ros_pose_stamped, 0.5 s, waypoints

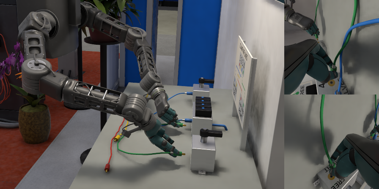R 662 -470 893, 82 -17 -55, -19 82 -53, 2, tips 5 35 123, 16 57 125, 7 46 62, -10 44 56. L 635 -200 891, 79 1 -61, 2 100 4, 2, tips 16 -35 124, 16 -59 125, 6 -45 62, -10 -43 56. Base. Camera 816 -1644 1518, -21 92 -33, 97 24 3
right_pose: {position: {x: 0.6620, y: -0.4698, z: 0.8925}, orientation: {x: -0.214, y: 0.853, z: -0.206, w: 0.430}}
right_gripper: {position: 0.0015}
right_thumb: {thumb_x: 0.0048, thumb_y: 0.0348, thumb_z: 0.1227}
right_index: {index_x: 0.0160, index_y: 0.0570, index_z: 0.1248}
right_middle: {middle_x: 0.0068, middle_y: 0.0457, middle_z: 0.0621}
right_ring: {ring_x: -0.0102, ring_y: 0.0437, ring_z: 0.0559}
left_pose: {position: {x: 0.6347, y: -0.2002, z: 0.8910}, orientation: {x: 0.020, y: 0.897, z: 0.013, w: 0.442}}
left_gripper: {position: 0.0020}
left_thumb: {thumb_x: 0.0160, thumb_y: -0.0352, thumb_z: 0.1240}
left_index: {index_x: 0.0159, index_y: -0.0593, index_z: 0.1250}
left_middle: {middle_x: 0.0064, middle_y: -0.0450, middle_z: 0.0624}
left_ring: {ring_x: -0.0099, ring_y: -0.0435, ring_z: 0.0557}
base: {forward: 0.0000, left: 0.0000, turn_left: 0.000}

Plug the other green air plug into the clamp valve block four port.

right_pose: {position: {x: 0.6660, y: -0.4686, z: 0.8915}, orientation: {x: -0.133, y: 0.854, z: -0.248, w: 0.436}}
right_gripper: {position: 0.0000}
right_thumb: {thumb_x: 0.0101, thumb_y: 0.0484, thumb_z: 0.1191}
right_index: {index_x: 0.0183, index_y: 0.0443, index_z: 0.1206}
right_middle: {middle_x: 0.0067, middle_y: 0.0447, middle_z: 0.0630}
right_ring: {ring_x: -0.0101, ring_y: 0.0437, ring_z: 0.0560}
left_pose: {position: {x: 0.6410, y: -0.1988, z: 0.8938}, orientation: {x: 0.008, y: 0.898, z: 0.019, w: 0.441}}
left_gripper: {position: 0.0002}
left_thumb: {thumb_x: 0.0205, thumb_y: -0.0655, thumb_z: 0.1098}
left_index: {index_x: 0.0215, index_y: -0.0307, index_z: 0.1106}
left_middle: {middle_x: 0.0064, middle_y: -0.0451, middle_z: 0.0623}
left_ring: {ring_x: -0.0099, ring_y: -0.0426, ring_z: 0.0556}
base: {forward: -0.0004, left: -0.0001, turn_left: 0.000}
